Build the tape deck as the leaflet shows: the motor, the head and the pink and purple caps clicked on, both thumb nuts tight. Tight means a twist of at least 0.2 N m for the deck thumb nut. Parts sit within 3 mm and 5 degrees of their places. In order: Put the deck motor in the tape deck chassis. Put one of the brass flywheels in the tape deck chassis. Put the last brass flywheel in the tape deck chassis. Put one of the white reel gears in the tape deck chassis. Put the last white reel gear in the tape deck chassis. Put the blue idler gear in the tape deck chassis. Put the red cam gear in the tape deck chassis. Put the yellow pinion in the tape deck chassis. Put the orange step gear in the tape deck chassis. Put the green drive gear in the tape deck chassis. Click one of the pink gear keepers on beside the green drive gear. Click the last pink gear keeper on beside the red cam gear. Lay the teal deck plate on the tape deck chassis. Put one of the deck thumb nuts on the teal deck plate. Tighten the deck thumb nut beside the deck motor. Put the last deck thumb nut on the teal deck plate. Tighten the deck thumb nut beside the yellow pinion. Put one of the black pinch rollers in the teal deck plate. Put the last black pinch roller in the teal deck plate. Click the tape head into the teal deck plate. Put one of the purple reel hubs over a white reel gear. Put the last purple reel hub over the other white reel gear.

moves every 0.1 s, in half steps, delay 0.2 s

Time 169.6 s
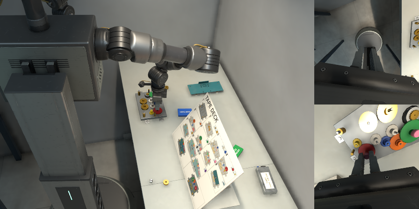C546 R496794532500600500507500600014e546697508 L392728561500600500595500468019e339633574

hold
R500524500
hold
hold
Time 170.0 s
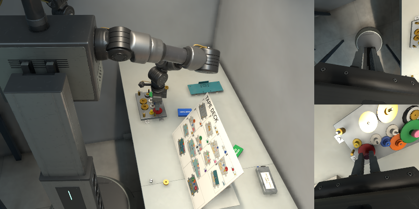C546 R496794532500600500507500600014e546697508 L392728561500600500595500468019e339633574

hold
R500514500
R500506500
R500500500
R500496500
R500494500
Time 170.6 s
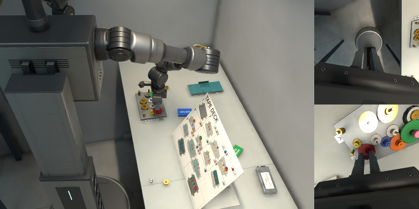C546 R496794532500600500507500600014e546698508 L393728561500600500595500468019e339633574

hold
hold
R500498500
R500500500501500498510
R500500500501500498508
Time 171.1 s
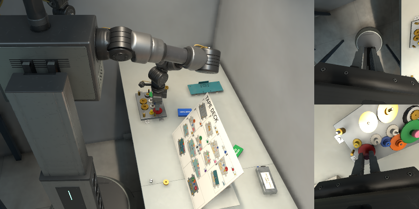C546 R496794532499600500507501600014e546698508 L393728561500600500595500468019e339633574

hold
hold
hold
hold
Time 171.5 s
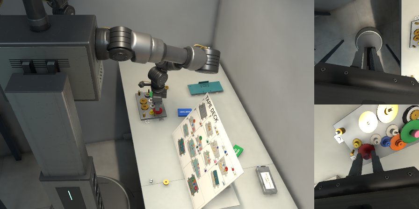C546 R496794532500600500507500600022e546698508 L393728561500600500595500468019e339633574

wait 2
R500476500
R506452505500500500494
R530444525500498500500
R557454547500494500500
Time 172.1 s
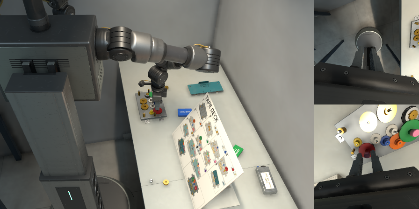C546 R496789533500600500507500600022e547695508 L393728561500600500595500468019e339633574

R579474567499492502500
R588496576499490502500
R593508578500490500500
R594510581501490498500
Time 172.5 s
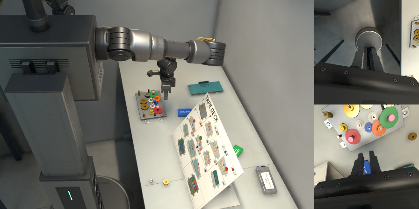C546 R509783543499600499502501600016e550687507 L393728561500600500595500468019e339633574

R593508578501490498500
R592508577500490500500
R593508578500490500500
R591510579501490498500
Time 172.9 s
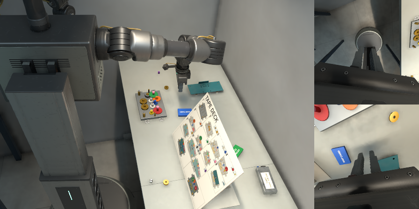C546 R529785560499600499495501600016e550687510 L393728561500600500595500468019e339633574

R594510581501490498500
R592510577501490498500
R581508568501492498500
R565508558501492498500
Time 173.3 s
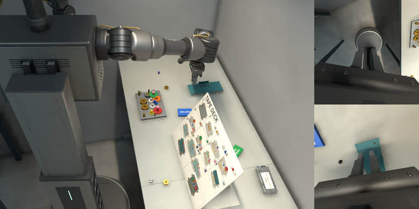C546 R551787578499600499487500599016e543692525 L393728561500600500595500468019e339633574

R546506542501494498500e449498584
R531502528
R519498516500498496500
hold
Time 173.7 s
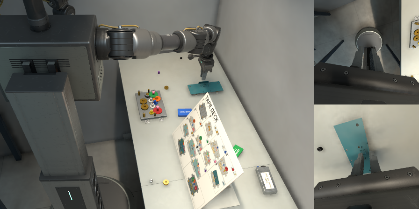C546 R561789587498600500483500598016e534693538 L393728561500600500595500468019e339633574

hold
hold
hold
hold
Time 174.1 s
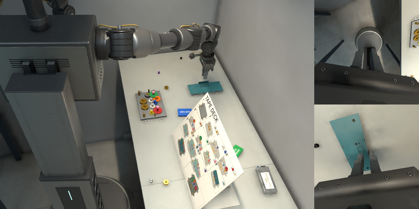C546 R562788588500600500482500598016e531693544 L393728561500600500595500468019e339633574

R500516500
R498536499
R498546499
R501540503
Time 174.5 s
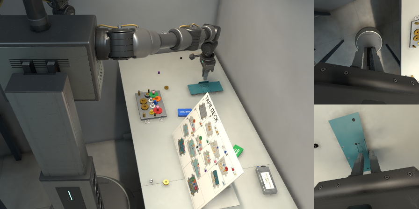C546 R563791588500600500482500598016e530694544 L393728561500600500595500468019e339633574

R502528505
R500518500500500500500
hold
hold
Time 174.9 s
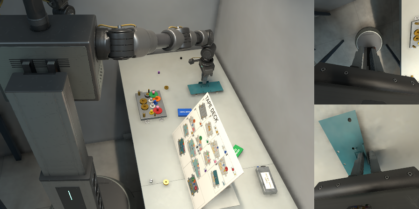C546 R562798588500600500482500598016e520700551 L393728561500600500595500468019e339633574

hold
R500500500500500500484
hold
hold
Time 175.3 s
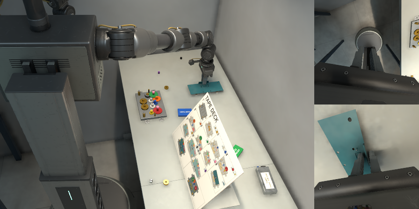C546 R563799588500600500482500598016e520701550 L393728561500600500595500468019e339633574

hold
hold
hold
R498476499e542466478
R495450497e579440456
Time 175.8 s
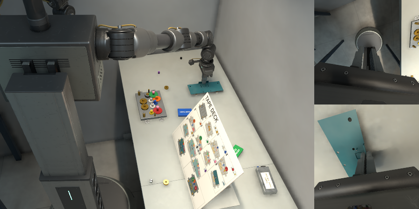C546 R563799588500600500482500598002e520701550 L393728561500600500595500468019e339633574

R482440491500492500500e589434434
R464448483500484500500
R453456477500480500500
R432468470501472503500
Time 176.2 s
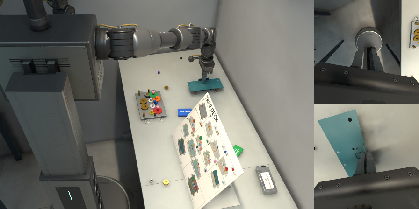C546 R561792587500600500480500598002e532692542 L393728561500600500595500468019e339633574

R405486459499460502500
R387498448499452502500
R384500446499450502500
R383500444499450502500
